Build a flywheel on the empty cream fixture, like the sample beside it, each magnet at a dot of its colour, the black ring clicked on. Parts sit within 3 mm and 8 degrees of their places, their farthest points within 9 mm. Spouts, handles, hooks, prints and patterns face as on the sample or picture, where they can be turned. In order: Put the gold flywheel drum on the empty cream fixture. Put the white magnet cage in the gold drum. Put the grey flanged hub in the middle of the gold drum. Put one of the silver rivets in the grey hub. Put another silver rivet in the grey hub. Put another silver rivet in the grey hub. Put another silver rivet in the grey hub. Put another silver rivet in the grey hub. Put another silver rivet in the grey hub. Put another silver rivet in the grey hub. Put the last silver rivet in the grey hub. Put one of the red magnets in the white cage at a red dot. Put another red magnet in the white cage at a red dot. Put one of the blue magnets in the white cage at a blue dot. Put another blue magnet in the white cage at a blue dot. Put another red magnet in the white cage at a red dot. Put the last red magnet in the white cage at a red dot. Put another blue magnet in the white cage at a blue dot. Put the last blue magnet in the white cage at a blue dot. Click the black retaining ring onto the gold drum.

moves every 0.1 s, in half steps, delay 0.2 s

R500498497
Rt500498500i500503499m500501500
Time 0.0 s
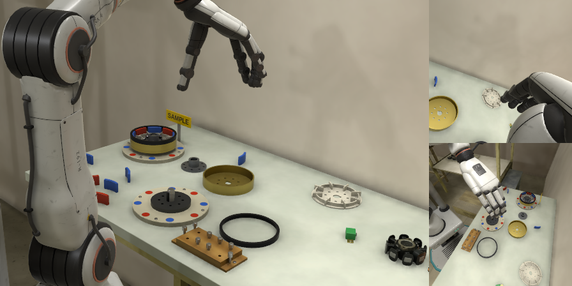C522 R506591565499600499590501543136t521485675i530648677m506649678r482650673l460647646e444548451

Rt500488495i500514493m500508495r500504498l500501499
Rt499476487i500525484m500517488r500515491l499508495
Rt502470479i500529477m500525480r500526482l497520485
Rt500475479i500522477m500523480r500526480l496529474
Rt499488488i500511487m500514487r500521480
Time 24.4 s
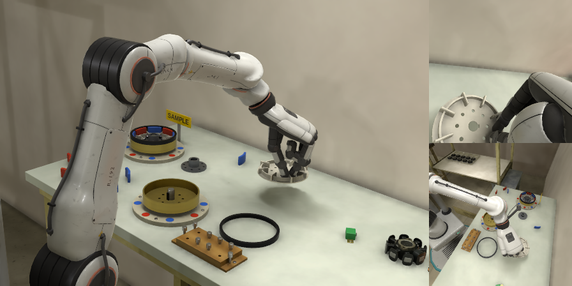C522 R551651578502600503600498504000t521557676i524575677m509564589r486560580l469560572e463564484

R417500485499536501500
R417500485497536503500
R419500486498538504500
R417502488500538503500
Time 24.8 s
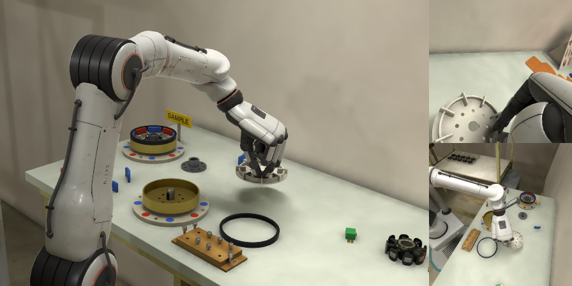C522 R532651575503600503596498473000t521557676i524575677m509564589r486560580l469560572e457563484

R419502486500538503500
R419500486498538504500
R419500486497538503500
R419500486499536501500
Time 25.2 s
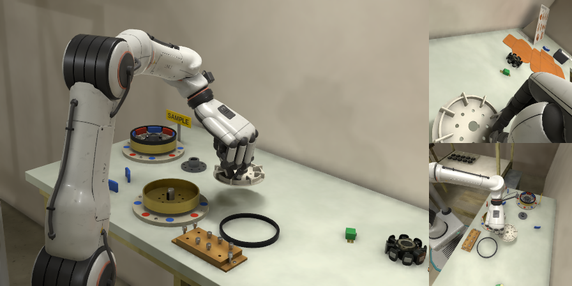C522 R517652572503600503587499450000t521557676i524575677m509564589r486560580l469560572e455564486

R419502486500536503500
R419500486498538504500
R419502486498538504500
R419502486500538503500
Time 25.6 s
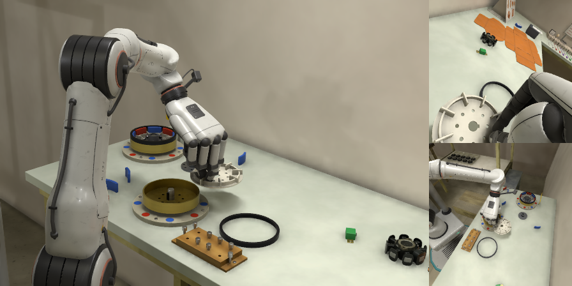C522 R499651570504600502570499428000t521557676i524575677m509564589r486560580l469560572e452564489

R420504485500538503500
R421506487500536503500
R434510489498530504500
R450512491498524504500
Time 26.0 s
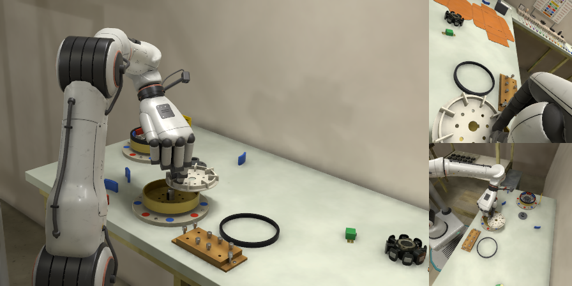C522 R482652567505600501547499412000t521557676i524575677m509564589r486560580l469560572e450566492

R468514494500514503500t507536483r499501500
R483512496500508503500
R495506497
hold
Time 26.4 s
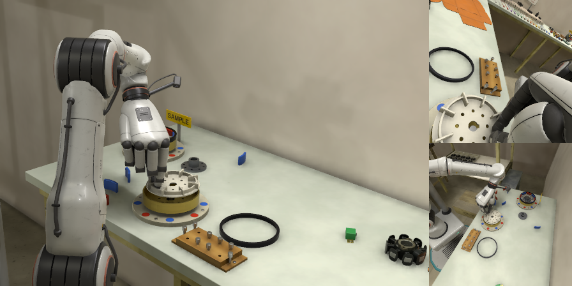C522 R471654566504600500531499405000t521557676i524575677m509564589r486560580l469560572e448567494

hold
hold
R499500499499498501500
R501502499
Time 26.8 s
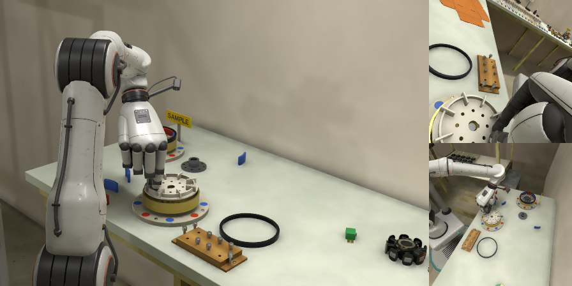C522 R470655565503600500529499404000t522557676i524575677m509564589r485561580l469560572e449567495

R501504499500498500500
R500504497
R500506497
R500508497
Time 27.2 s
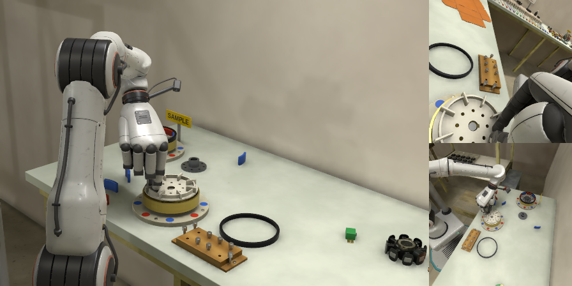C522 R470656565503600499530499405000t522557676i524575677m509564589r485561580l469560572e449567495

R500508497
R499506499
R500508500
R501508499
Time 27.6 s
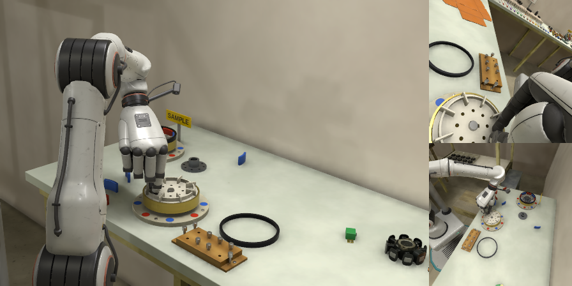C522 R470658565503600499530499405000t522557676i524575677m509564589r485561580l469560572e449567496

R500510497
R500510497
R500510497
R500508497
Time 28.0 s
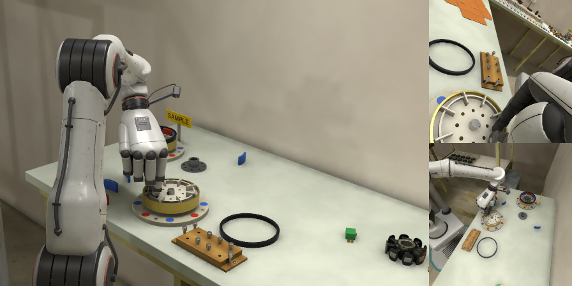C522 R470661565503600499530498405000t522557676i524575677m509564589r485561580l469560572e449567496

R500508497
R500506500
R500502500
hold
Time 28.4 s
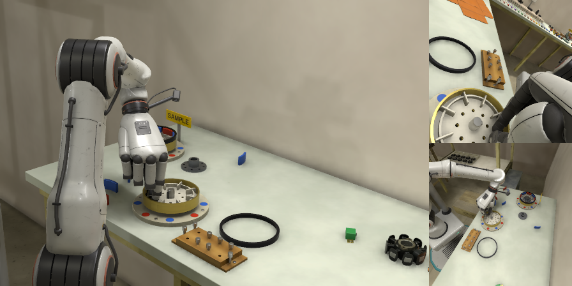C522 R470663565503600499530498405000t522557676i524575677m509564589r485561580l469560572e449568497

R500500497
hold
Rt505528489i505474488
R501500499t501510497i501491497
R504498499t500499500i500501500
Rt500499500i500501500
Rt501499500i500501500
Rt501498500i500502500
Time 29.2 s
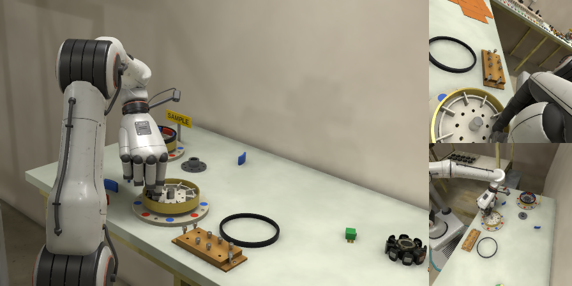C522 R471663565503600499531499405000t521555676i523577678m509564589r485561580l469560572e449568497

Rt501497499i500504499
Rt501497499
R501496499t500498500i499503500m500499502r500499502l500499502
R501482499i499503501m500500503r501498506l499499502
R501466501t499499501m500498510r501498505l500497507
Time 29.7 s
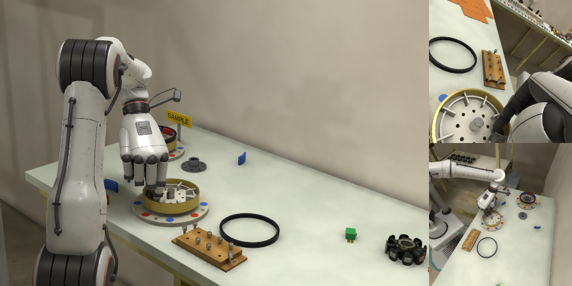C522 R471663565503600499531499405000t522551675i523580677m509564589r485561580l469560572e449568497

R505454514500492500500m500499506r501498510l502496506
R511454530499484501500t499495500i499504500m500499510r500499507l502498507
R518468551499476501500t500490500i499510500m500500508r499499506l501500506
R523488568500468500500t500485500i499515500r499500503
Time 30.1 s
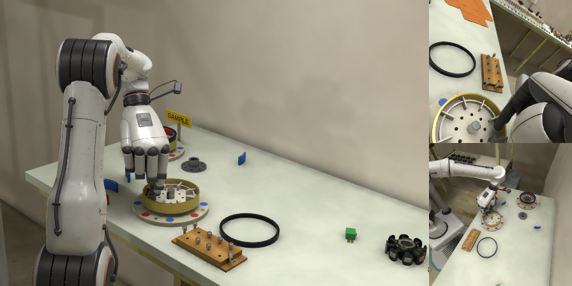C522 R471656567503600500533499406001t521550676i523583678m509562597r486558587l469556579e449567496

R524498575500464500500t500488500i499512500
R525500574500464500500
R525500574503464500500
R525500577503462500500i500501500
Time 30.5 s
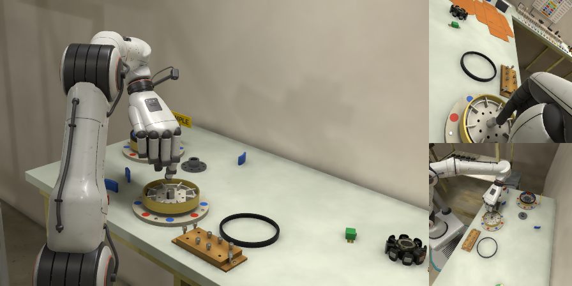C522 R476652581501600499552498415022t521536676i522597678m509562605r486557593l469556584e449572504

R525498577503462500500
R525498577503462500500
R525498577503462500500
R525500577503464500500
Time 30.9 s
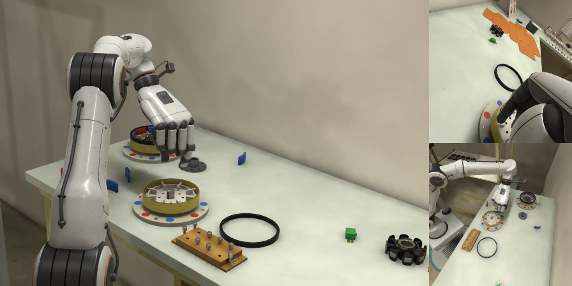C522 R482653599500600499576499434025t521534676i522599678m509562605r486557594l469556584e449580515

R526502578503464500500
R526506578503462500500
R525514577504462499500
R524522572504466499500
